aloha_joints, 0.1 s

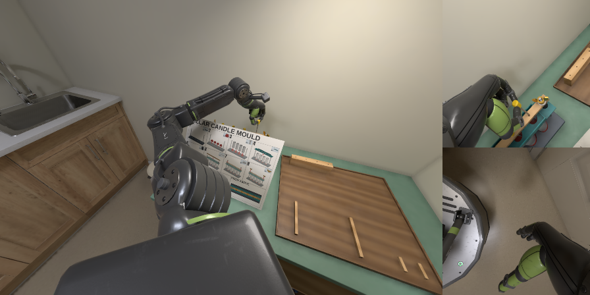R joints 19 27 -107 29 106 -22 21, 123 -333 438, -71 23 -67, 61 -28 -74, 96, tips 15 -12 123, 21 106 124, 4 106 125, -13 107 122, -28 104 102. L joints 132 107 -117 98 72 -65 26, 390 607 1042, 13 -11 -99, -86 -50 -6, 3, tips 17 -33 106, 18 -58 108, 6 -44 66, -10 -42 59, -22 -40 54. Torso joints 452. Base. Head 73 42. Camera 45 82 1428, 22 71 -67, 96 -29 0
[2.304, 1.870, -2.035, 1.703, 1.258, -1.127, 0.446, 0.03, 0.017, -0.033, 0.106, 0.018, -0.058, 0.108, 0.006, -0.044, 0.066, -0.010, -0.042, 0.059, -0.022, -0.040, 0.054, 0.336, 0.473, -1.876, 0.503, 1.853, -0.388, 0.358, 1.00, 0.015, -0.012, 0.123, 0.021, 0.106, 0.124, 0.004, 0.106, 0.125, -0.013, 0.107, 0.122, -0.028, 0.104, 0.102, 0.452, 0.000, 0.000, 0.000, 1.273, 0.730]

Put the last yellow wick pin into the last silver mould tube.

[2.259, 1.893, -2.098, 1.709, 1.237, -1.019, 0.461, 0.00, 0.017, -0.034, 0.105, 0.019, -0.055, 0.106, 0.006, -0.044, 0.066, -0.010, -0.042, 0.059, -0.021, -0.041, 0.053, 0.335, 0.472, -1.874, 0.503, 1.855, -0.388, 0.356, 1.00, 0.015, -0.012, 0.123, 0.021, 0.106, 0.124, 0.004, 0.106, 0.125, -0.013, 0.107, 0.122, -0.028, 0.104, 0.102, 0.452, 0.000, 0.000, 0.000, 1.272, 0.730]
